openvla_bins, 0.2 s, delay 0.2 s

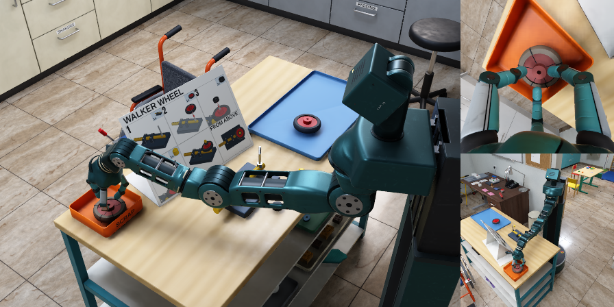R -365 134 1608, -11 71 70, 87 41 -28, 41, tips 0 -29 152, 25 15 152, -25 14 152. Base. Camera 1201, -2 -76 -64

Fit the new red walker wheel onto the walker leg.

128 116 118 128 128 128 72 128 128 128 128 128 128 128 128 128 128 128 128
